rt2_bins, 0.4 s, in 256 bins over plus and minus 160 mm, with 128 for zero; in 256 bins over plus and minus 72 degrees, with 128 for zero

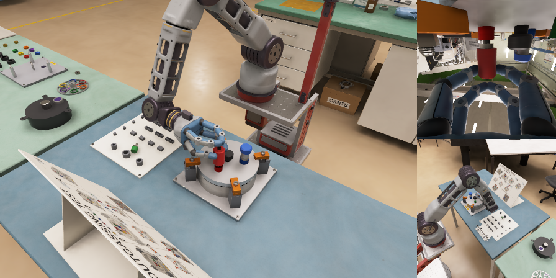R 797 162 157, 11 99 -1, -99 11 0, 24, tips 19 -19 145, 18 22 146, -18 6 145, -18 -3 145. Base. Camera 1277 475 665, -62 -45 -64, -60 80 2

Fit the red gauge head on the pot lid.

0 128 129 121 121 129 128 235 128 128 128 128 128 128 128 128 128 128 128 128 128 128 128
